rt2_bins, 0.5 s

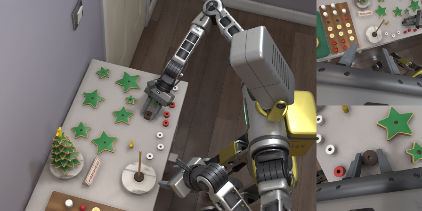R 428 -168 17, 43 51 -74, 77 -64 0, 35. L 375 258 358, 43 -38 -82, -66 -75 0, 55. Base. Camera 483 806 1564, -5 -55 -84, -100 0 6

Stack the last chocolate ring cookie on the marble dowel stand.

0 129 138 158 128 128 128 175 128 128 128 128 128 128 127 128 128 128
